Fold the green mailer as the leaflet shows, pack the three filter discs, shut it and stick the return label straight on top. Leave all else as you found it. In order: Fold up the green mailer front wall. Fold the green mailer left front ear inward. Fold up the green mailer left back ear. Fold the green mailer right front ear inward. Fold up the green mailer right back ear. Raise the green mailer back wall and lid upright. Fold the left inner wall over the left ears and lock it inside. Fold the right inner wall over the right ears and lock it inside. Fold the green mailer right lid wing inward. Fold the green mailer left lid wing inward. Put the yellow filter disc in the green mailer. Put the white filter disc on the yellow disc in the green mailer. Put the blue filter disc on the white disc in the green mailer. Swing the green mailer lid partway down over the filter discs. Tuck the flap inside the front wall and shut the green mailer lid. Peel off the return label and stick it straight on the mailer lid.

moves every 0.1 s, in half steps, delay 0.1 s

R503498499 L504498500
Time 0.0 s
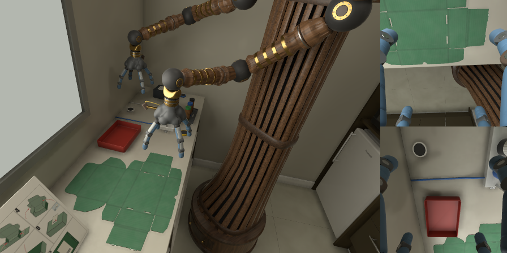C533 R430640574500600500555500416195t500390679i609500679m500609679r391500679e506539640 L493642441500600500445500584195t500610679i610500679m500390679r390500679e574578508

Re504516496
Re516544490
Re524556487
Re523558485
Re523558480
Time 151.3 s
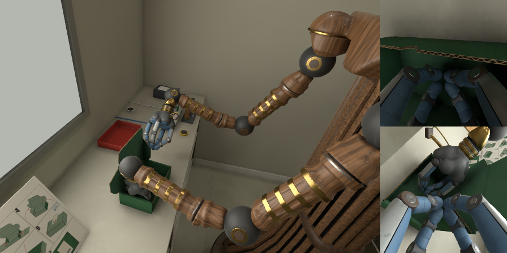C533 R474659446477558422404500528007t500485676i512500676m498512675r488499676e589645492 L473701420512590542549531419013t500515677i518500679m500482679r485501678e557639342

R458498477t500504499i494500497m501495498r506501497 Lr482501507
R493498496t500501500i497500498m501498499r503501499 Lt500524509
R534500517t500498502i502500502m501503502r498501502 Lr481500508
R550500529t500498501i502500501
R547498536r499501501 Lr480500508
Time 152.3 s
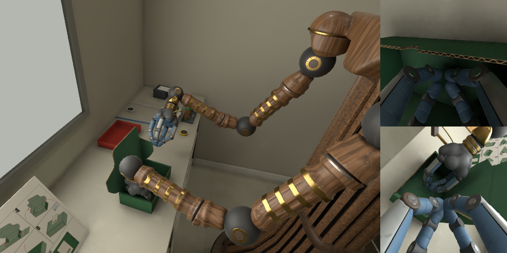C533 R479659454477557422404499528002t500488676i510499675m500510675r490499675e595647492 L473700420512590542549531419019t500521679i518500679m500482679r479500680e557639342

Rt500497502i503500502m501503502r498500502 Lt500516506r486500505
R501498498m501501501 Lt500512505r490500504
Rt500499501i503500502m501505503r497500502 Lt500510504r493501503
R502498501t500498501i505500502m501507503r495501502 L505506498t500499501i498500500m500502500r503501500
R507492508t500498501m500508503r495501501 L505476498t500488495i490500495m500510495r517501492
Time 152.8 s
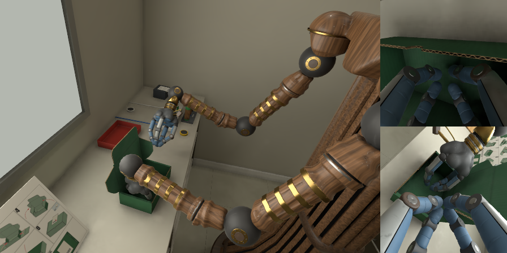C533 R479659454477558422404500528009t500484678i514499678m501513677r486499678e594647492 L473699420512590542549531418024t500525682i518500679m500482679r474499683e557639342

R512486517i502501500m499508503r497501500 L504440497t500479489i480500488m500520488r529501484
R515482523i501501500m499503501 L495416491501498498500t500493497i501500500m500500501r506500497
R518484518502498501500m500499500 L492416480503496495500
R518492495512490504500m500498499 L485426468504492491500i506499504
R515504470523482507500 L477434457506490487500
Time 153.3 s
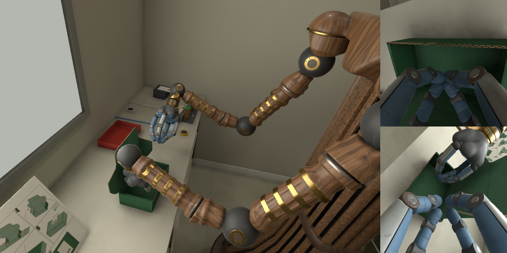C533 R482656459477558422404499527018t500482679i518500679m500520680r482500679e595647493 L472684418513590543551531420009t500515678i513500677m500487678r486500678e555638341

R513508455527478509500 L470442447507488486500m500499500
R512508453529478510500e482492505 L465446440509486487500
R512510453529478510500 L466450438510486485500
R510512452529478510500 L467452439509484482500
R506514447529478510500 L468456444509482482500
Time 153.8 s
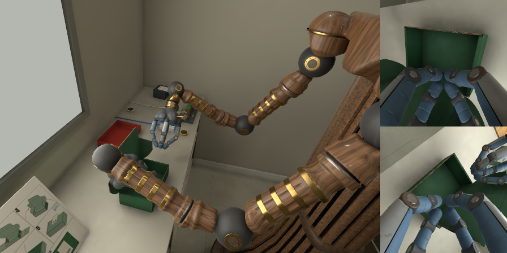C533 R486659448486576436401486505016t500482679i518500679m500518679r482500679e591646493 L463667402519583552566528430011t500516679i516500679m500485679r484500679e546630335

R500518446529478510500 L468460448509482482500e464464478
R496524445527478509500 L469468454510482480500e466464479
R493528447527480509500 L473474460510480480500
R485534450528480511500 L474480467510480480500
R478540454528478511500 L474484472509480482500
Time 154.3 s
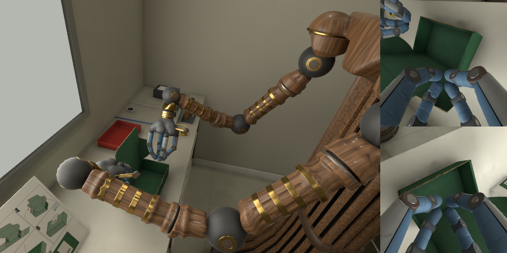C533 R484665435490588454404480482016t500482679i518500679m500518679r482500679e585643491 L455658391523575561580521444012t500516679i516500679m500484679r484500679e540624330

R471546459528478511500 L473488473509482482500
R467556464526480511500 L471490477511482483500
R467570468524482510500 L469494480510480480500
R469584472522484509500 L468498484510480480500
R481594484514488507500e485492486 L466498483509480482500
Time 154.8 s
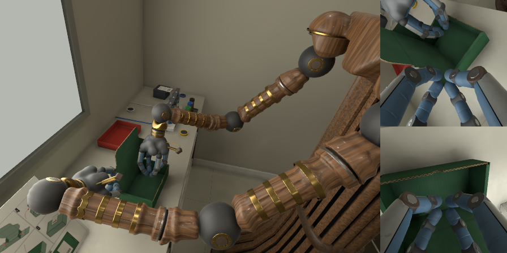C533 R476680425490596476412480458016t500482679i518500679m500518679r482500679e574638487 L446655384524564572592509461012t500516679i516500679m500484679r484500679e534616329

R494592495506496505500e502502492 L470498485508482484500
R503558504501500503500e507504495 L484498492504488491500
R505520503
hold
L504498502
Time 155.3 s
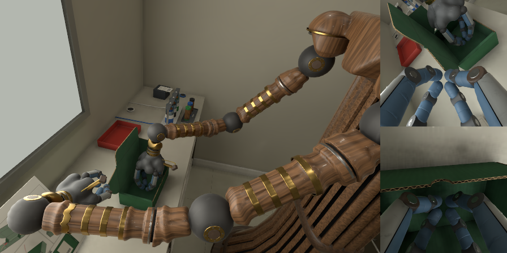C533 R473698422488598482415481452016t500482679i518500679m500518679r482500679e574638484 L439655381522557579596500473012t500516679i516500679m500484679r484500679e529610329

hold
hold
hold
hold
R503498504 L507496504
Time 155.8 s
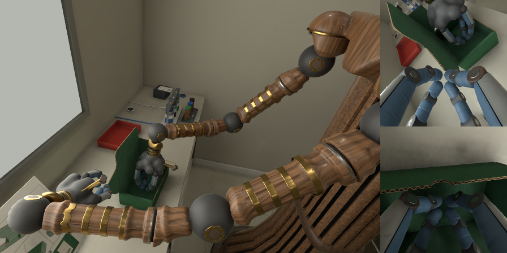C533 R473698422488598482415480452016t500482679i518500679m500518679r482500679e574638484 L439655381522557579596500473012t500516679i516500679m500484679r484500679e529609329

R504496504 L506496505
hold
hold
hold
R501506503500498500500 L509502509500498500500
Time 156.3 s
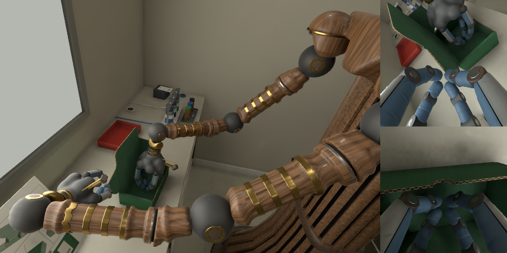C533 R473698423488598482415480452016t500482679i518500679m500518679r482500679e574638485 L439655382522557579596500473012t500516679i516500679m500484679r484500679e529610329

R500514504500496500500 L514506516500496500500
R499518506500496500500 L518510518500496500500
R499516506500496500500 L516510517500496500500
R499516506500496500500 L515510519500494500500
R498520508499496502500 L518510518
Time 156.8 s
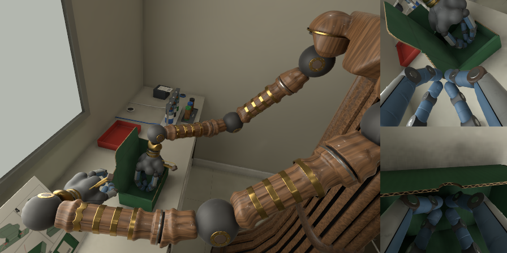C533 R473701424489598482416481449013t500485677i518500679m500518679r482500678e574638485 L442657385519557580597500476012t500516679i516500679m500484679r484500679e533615330

R497520505t500495502 L531508509
Rt500493503r498499502 L545504504
Rt500492505 L553504510501500498500
Rt500491505r496499503 L555502520r501501501
Rt500496502i496500498m500496498r500500501 L552500535
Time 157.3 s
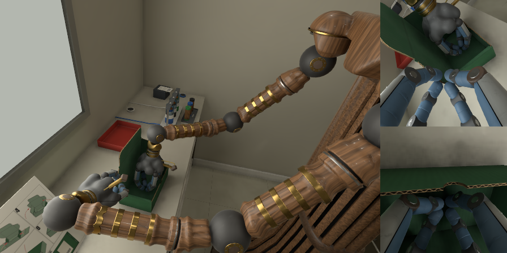C533 R472702424488598482417480448011t500487676i518500679m500518679r485500677e573637485 L452659386517558580598500479012t500516679i516500679m500484679r484500678e543626330

Rt500501500i491500495m500490495r505500497 L545498544
Rt500502499i489500494m500488494r508500496 L535496551
L528496552m502500500
L519496552m503499500r500500499
Rr504499498 L511498555m504499500
